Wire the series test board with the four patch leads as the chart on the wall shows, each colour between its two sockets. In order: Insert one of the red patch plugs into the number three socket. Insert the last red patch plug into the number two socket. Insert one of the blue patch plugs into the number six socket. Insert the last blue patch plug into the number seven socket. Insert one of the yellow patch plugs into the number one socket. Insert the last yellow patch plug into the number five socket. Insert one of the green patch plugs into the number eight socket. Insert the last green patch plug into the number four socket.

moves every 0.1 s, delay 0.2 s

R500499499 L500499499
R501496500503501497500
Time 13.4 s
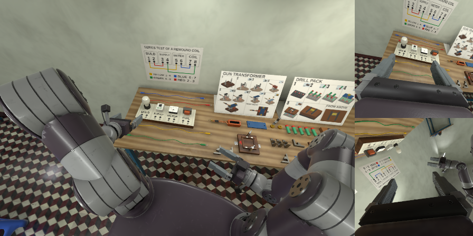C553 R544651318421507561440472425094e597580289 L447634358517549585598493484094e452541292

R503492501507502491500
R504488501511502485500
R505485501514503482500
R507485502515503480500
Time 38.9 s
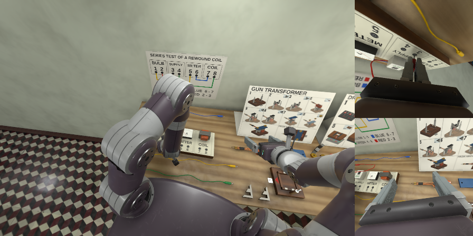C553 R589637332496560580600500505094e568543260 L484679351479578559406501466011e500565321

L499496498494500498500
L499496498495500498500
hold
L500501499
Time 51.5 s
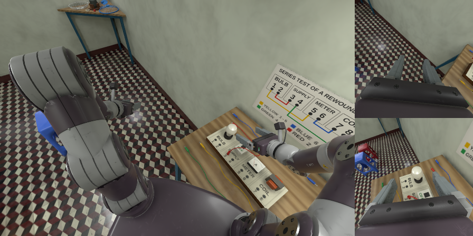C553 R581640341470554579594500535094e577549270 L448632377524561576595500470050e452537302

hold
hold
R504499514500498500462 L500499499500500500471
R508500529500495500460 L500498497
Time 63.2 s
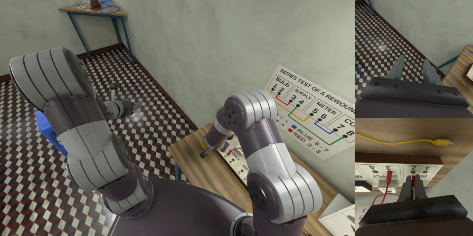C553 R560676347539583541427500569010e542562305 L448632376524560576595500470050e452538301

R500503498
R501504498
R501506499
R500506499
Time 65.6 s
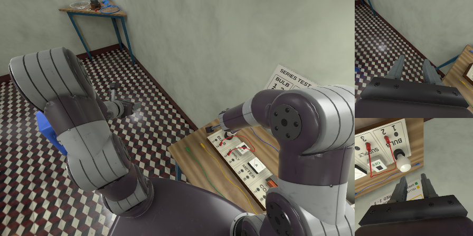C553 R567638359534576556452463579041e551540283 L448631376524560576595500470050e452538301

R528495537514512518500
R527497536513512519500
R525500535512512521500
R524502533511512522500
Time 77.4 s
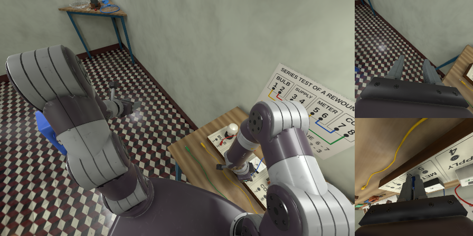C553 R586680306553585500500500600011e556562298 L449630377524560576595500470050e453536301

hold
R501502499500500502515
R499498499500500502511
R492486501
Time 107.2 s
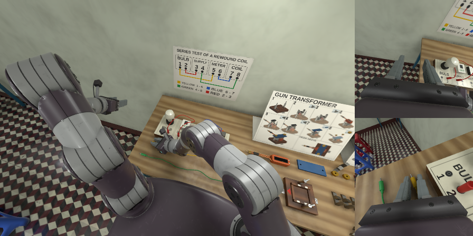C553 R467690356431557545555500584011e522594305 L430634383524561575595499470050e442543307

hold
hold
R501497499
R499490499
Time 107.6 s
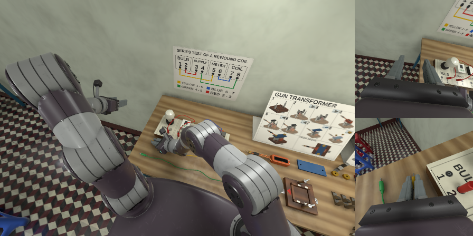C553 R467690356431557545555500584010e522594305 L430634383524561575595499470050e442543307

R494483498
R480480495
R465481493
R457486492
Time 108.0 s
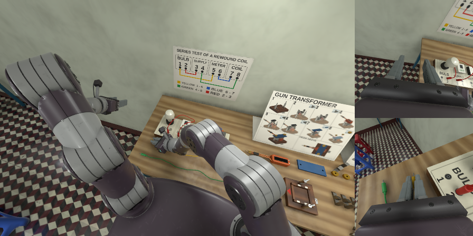C553 R466686356431557545555500584010e522590304 L430634383524561575595499470050e442543307

R455490492
R455493491
R455495491
R454497491
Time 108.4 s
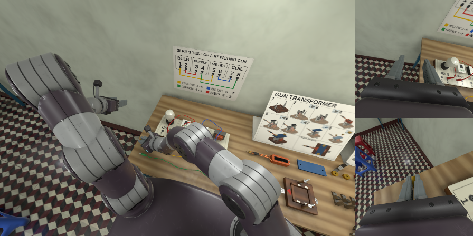C553 R451680353431557545555500584010e513588298 L430634383524561575595499470050e442543307

R457498491
R475498493
R493498497
hold
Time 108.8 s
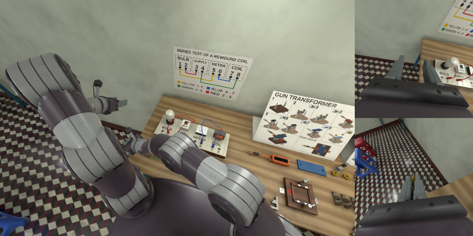C553 R428679349431557545555500584010e503594293 L430634383524561575595499470050e442543307

hold
hold
hold
hold
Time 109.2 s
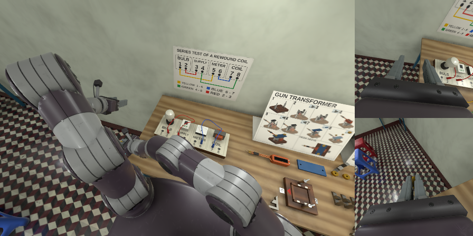C553 R426678349431557545555500584010e502594292 L430634383524561575595499470050e442543307

R501500500
hold
hold
hold
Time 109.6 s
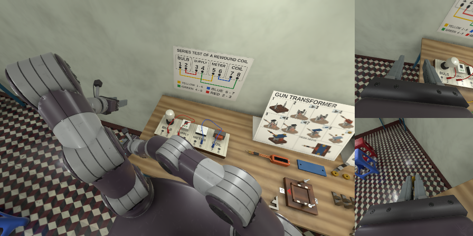C553 R426679349431557545555500584010e502594293 L430634383524561575595499470050e442543307

R504486501505498496500e514506487 Le499500501
R509474504510497492500e527510476 Le499499501
R515473505512497490500e531518473 Le499499501
R517476505513496488500
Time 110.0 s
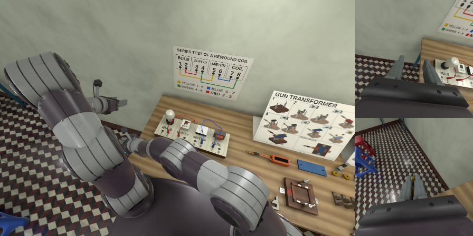C553 R427674349433557547553493585010e505595290 L430634383524561575595499470050e442543307

R520479507514496485500e521514482 Le499500501
R522483509515496483500e513504488
R525487510516496482500e509495493
R526490510515495481500
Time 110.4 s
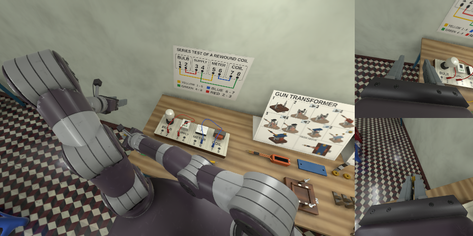C553 R435664352441560555544466583010e517600281 L430633383524561575595499470050e441542307

R526493510513495480500
R527496509512495479500
R527499509511494478500
R526500509509494478500
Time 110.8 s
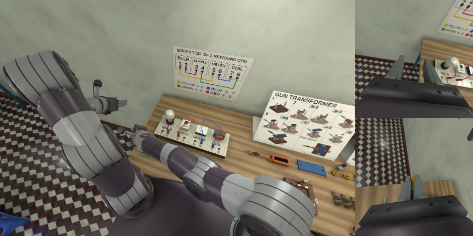C553 R444661356453561563527442577010e520598278 L430634383524561575595499470050e441542308

R526500508508494477500
R524501507507493477500
R522502507506493477500
R522503507504493477500
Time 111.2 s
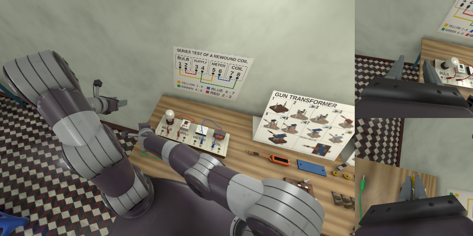C553 R457661361470565570493426567010e521594279 L430634383524561575595499470050e441542308

R520504507502492477500
R519505506501492477500
R517506505500492477500
R515506504498491478500
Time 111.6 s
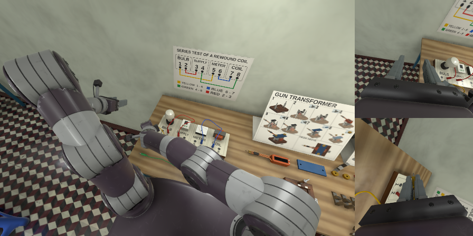C553 R465663364483569571464429560010e519589282 L430634383524561575595499470050e441542308

R514506504497491478500
R514507504496490478500
R512509504495490479500
R511509504493489480500
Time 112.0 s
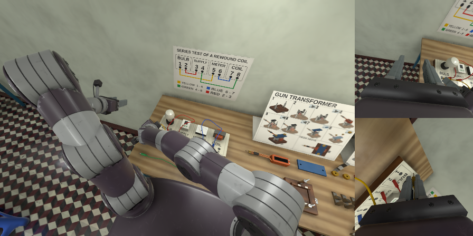C553 R472667367501574567431452554010e515587287 L430634383524561575595499470050e441542308

R510509503492489481500
R508510503491488481500
R506510502491489484500
R505507501493492489500
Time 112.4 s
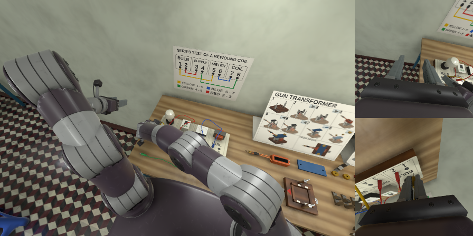C553 R477672369514579560412482544010e511588292 L430634383524561575595499470050e441542308

R504503500496495493500
R502500500
R501500499500499500500
R500499499
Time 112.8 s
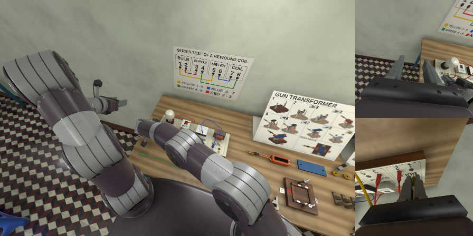C553 R479675370521581554406501535010e508592296 L430634383524561575595499470050e441542307

hold
hold
hold
R502500498
R504502497
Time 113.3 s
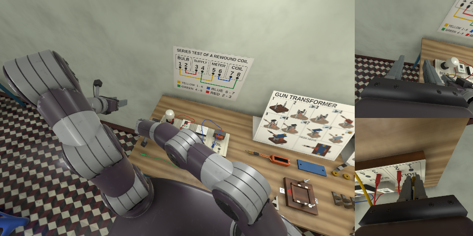C553 R478675370520581555406500534010e508592296 L430634383524561575595499470050e441542308

R504503496
hold
R501501499
R501501499
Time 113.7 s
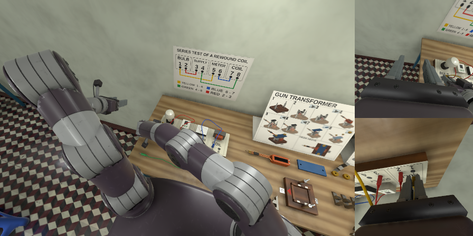C553 R479676370520581555406500534010e508592296 L430634383524561575595499470050e441542308

R501502499
R501502499
R501502499
R501502499
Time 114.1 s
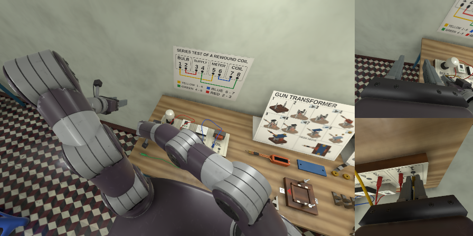C553 R479677370520581555406500534010e508592296 L430634383524561575595499470050e441542308

R500502498
R500505498
R501506500
R501506499
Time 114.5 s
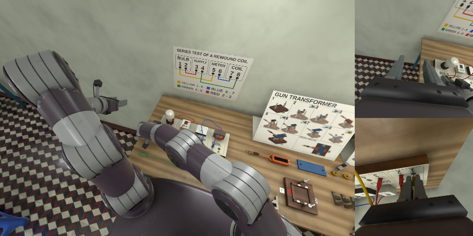C553 R479678370520581555406500534010e508593296 L430634383524561575595499470050e441542308

R501506499
R501507500
R501508500
hold
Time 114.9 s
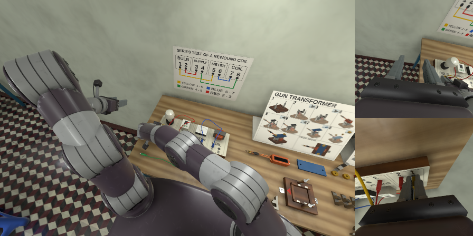C553 R479680370520581555406500535010e508595297 L430634383524561575595499470050e441542308

R501505500
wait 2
R501502500499500500514
R500497498499500500510
R497486490
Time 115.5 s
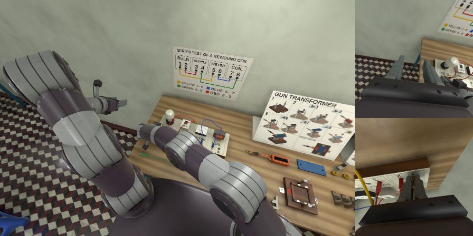C553 R479681370520581555406500535010e507596297 L430634383524561575595499470050e441542308

R494473479500500501503
R494462470500503502500
R496455467500506504506
R501453469500511508500
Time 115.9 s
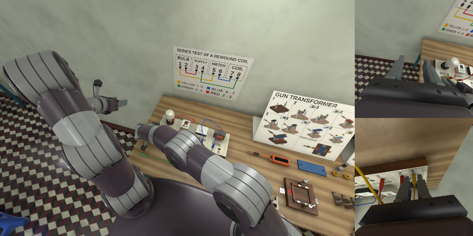C553 R478677366520581555406500535020e508589293 L430634383524561575595499470050e441542307

R508453474500516511507
R515458481500520512500
R520465486500521513505e521474488 L503499498500501500495
R526472490500522513500e525479489 L516502492500504500500e500501500
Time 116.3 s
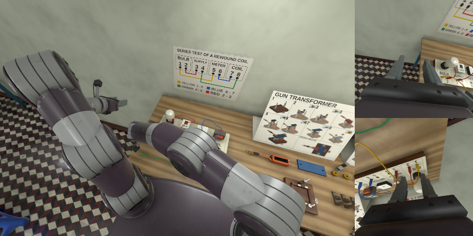C553 R477658354518583553411491545036e513571284 L430634383524561575595499470050e441542308

R532477491500523513504 L531506484500508500497
R538482490500523513500 L544509478500511500500
R543485489500523513500 L552511474500513500500
R548488488501523512500 L555512473500514500500
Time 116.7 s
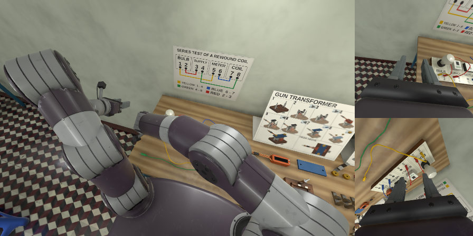C553 R489643348517586547437472573045e524560278 L437636380529561573593499464042e443542307

R551490487501523511503e531481483 L555512472500514500497
R554492486501523511500e528476485 L555512472500514500507e506501502
R556493486502523511500e526474486 L554513472500513500500e517505503
R557495486502523510500e524476486 L554513471499513500500e521508500
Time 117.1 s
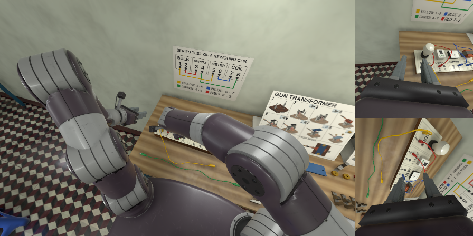C553 R509638343514589543471462588048e537552271 L460641369542562566584500446039e448542308

R558496486503523509500e522479486 L555513471499513500500e523509498
R558497486504522509500e520482485 L555513471500513500500e524510500
R558498486504521509504e518484486 L554513471500514500500e525511501
R557498487504521508500 L553514471499515500500
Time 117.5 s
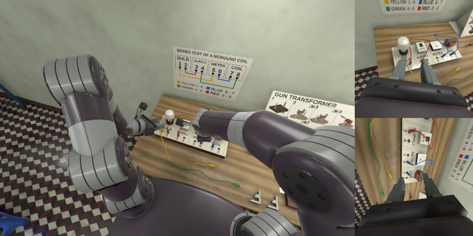C553 R533636338514590542509457590048e548541265 L484647357554562557573500431039e457545308

R557498487505521508500 L552516471499515500500
R557498487506522508497 L551518472500516500500
R557498487507522509500e505500491 L551520472500518500500e531520506
R557498488508522509500e503499494 L549524471499520500500e530524502
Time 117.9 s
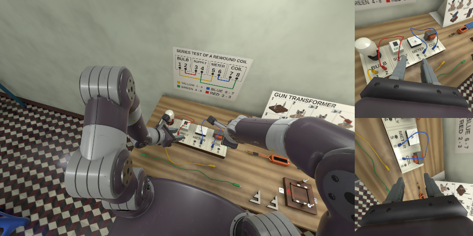C553 R559636333513589544542455579052e556537258 L507655346564563544557500418039e469550310

R557497489509522509500e505500495 L547527472499522500500e528528501
R556497489510521509500e504498498 L543530474500524500500e527531507
R556496489511520511500e513501501 L537532476500525500500
R560497486513523516500 L528535479499526501500
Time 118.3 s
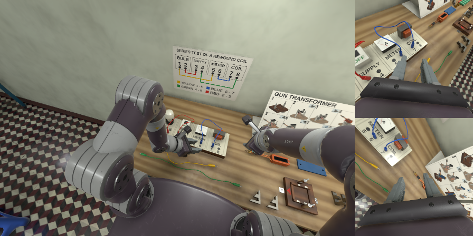C553 R583635328517586549571455554049e559534256 L530665334574564523530500405039e483560312

R560500481514526520500 L521535483499526501500
R550500485513523516500 L513528488500520500500
R541497492513520512500 L506518493500513500500
R535496493514519512500 L501509497500507500500
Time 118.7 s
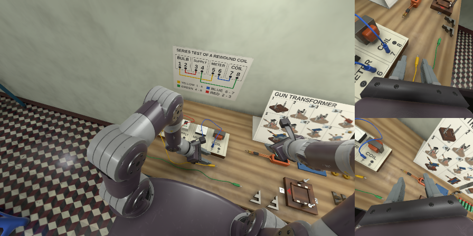C553 R606634324518579559590462524049e565536257 L544680325576565494492500400039e494574320

R531496494514518512500
R527496496514517512500
R522497496514516512500
R515497497511513510500
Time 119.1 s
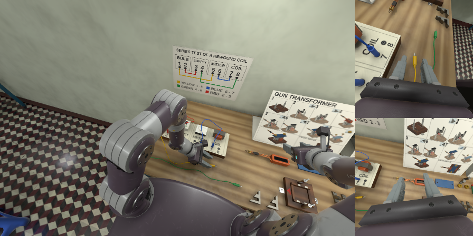C553 R622634321520570569598480491049e574539258 L545685323574565484480500402039e496580323

R508497498507508507500
R503498499504504503500
hold
hold
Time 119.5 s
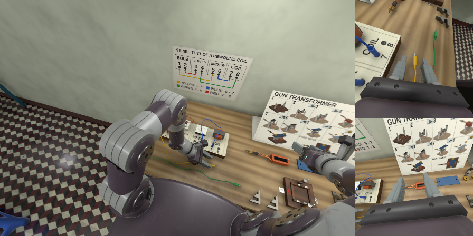C553 R629633320523562575596498473049e579541258 L545685323574565484480500402039e496580323

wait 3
R498499499
L498499499
hold
hold
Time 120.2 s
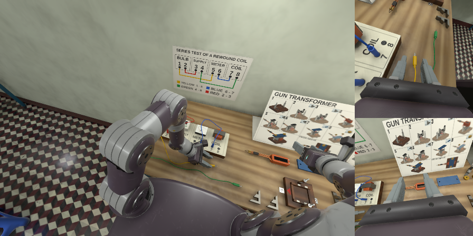C553 R629633320524561576596500470049e580541258 L545685323574565484480500402039e496580323

hold
L501500499500500500482
L502500498
L503501497
L504501497
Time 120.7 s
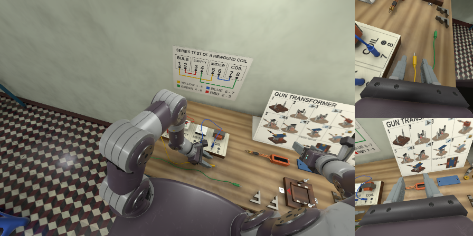C553 R629633320524561576596500470049e580541258 L545685323574565484480500402030e496580323

L504501497
L503501496
L503501496
L502502498
